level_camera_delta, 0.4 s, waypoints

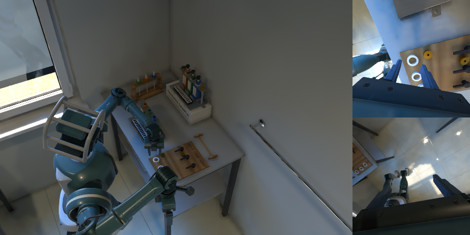R -23 1168 641, 0 100 0, 16 0 -99, 110. L -111 1571 1217, 0 100 0, 100 0 1, 50. Base. Camera 1640, 1 72 69, 100 -1 0

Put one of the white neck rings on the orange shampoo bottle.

R500500500 L504516493500502500500
